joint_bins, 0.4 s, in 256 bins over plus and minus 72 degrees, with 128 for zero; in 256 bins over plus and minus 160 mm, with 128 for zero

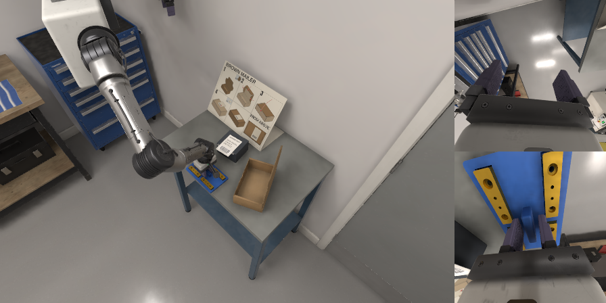R joints 11 65 -62 100 49 -53 111, 290 -417 879, 0 0 -100, -94 -35 0, 30. L joints 63 75 -59 124 88 -98 46, 400 379 1274, 0 0 -100, 0 -100 0, 94. Torso joints 585. Base. Camera 116 -1109 1949, 23 56 -79, 92 -39 -1

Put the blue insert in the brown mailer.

128 128 128 128 128 128 128 19 128 128 128 128 128 128 128 255 128 128 128 128
